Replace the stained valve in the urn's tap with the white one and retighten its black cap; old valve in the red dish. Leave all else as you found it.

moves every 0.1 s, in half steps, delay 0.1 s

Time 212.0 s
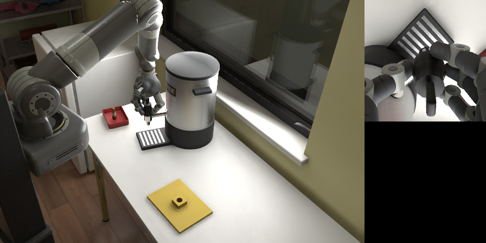C538 R469745587500600499415500553039t500473675i530514674m500535679r470517675e472604520

R497498501501582498500
R496498500501582498500t500525491i500499500m500471492r500496499
R497498501501582498500
R496498500499576497500i500498500m500469492r500496499
R501500498500474500500
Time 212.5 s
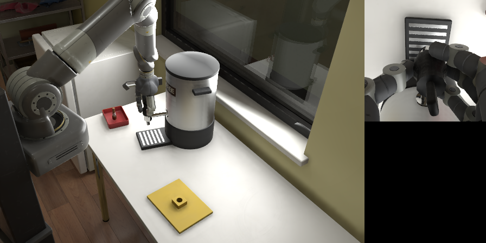C538 R468745587500600501474499597037t500475675i530512674m500536679r470517675e467600523

Ri500502501m500471493r500494498
Rt500523490i500498499m500464489r500496499
hold
hold
R500500496497526496500t500522491r500497499
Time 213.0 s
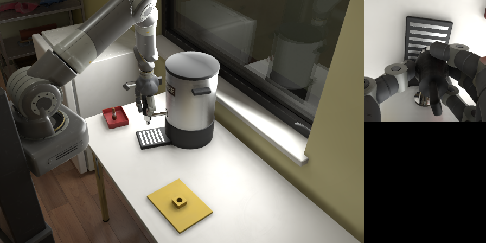C538 R468745587500600501464499593037t500477675i530514674m500538680r470514675e468601522

R500500496496550495500
R501500498497554496500
R502500496499550497500m500463489r500495498
R505500496498534499500i500501500m500470492r500493497
R506500497498518499500i500500501m500469492
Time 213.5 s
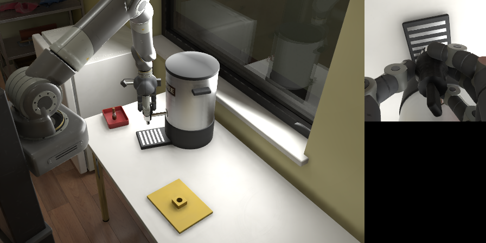C538 R467745587502600501497499600038t500477675i530511673m500538680r470518676e463598526

Rm500464489
R507500495
Rt500517494m500477495r500493498
R507500499t500506498m500490498r500498499
R505500503t500499500i500501500m500501500r500501500
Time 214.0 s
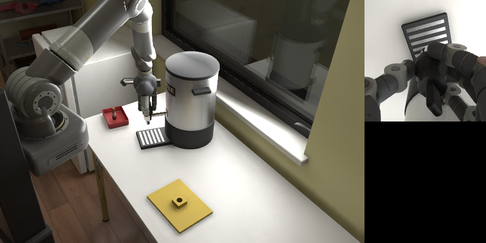C538 R467745588502600501501499600039t500476675i530511674m500538680r470518676e463598526

R504500505t500498500i500503500m500502500r500502500
R503500506499504497500t500497500i500505500m500503500r500504500
R503498506t500496500i500506501m500504500r500505501
R503494506502502496500t500488500i500519503m500507499r500514501
R503482506502502496500t500488500i500524505m500502499r500513502
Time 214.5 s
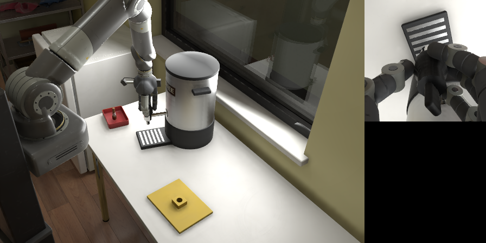C538 R468745588503600499504501600046t500472675i530512673m500542680r470521676e462599527

R503464504502502496500t500492500i500529504m500497498r500511501e493476487
R498444499502500496500i500516502m500493499e489460478
R498424499501502494500i500504500m500493499e477446474
R488418498502508492500i500497500
R474424493505518491500
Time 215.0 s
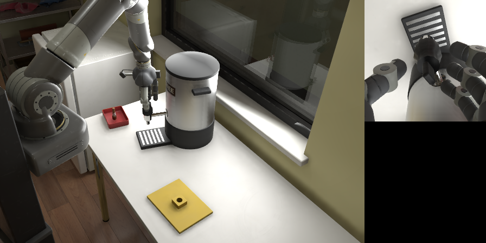C538 R468732588507600501505498600054t500462676i530540678m500539678r470535678e458589523

R456442486508534489500
R440456482512546486500m500499500
R432464480513550484500
R432466480515552485500
R434468479516552486500
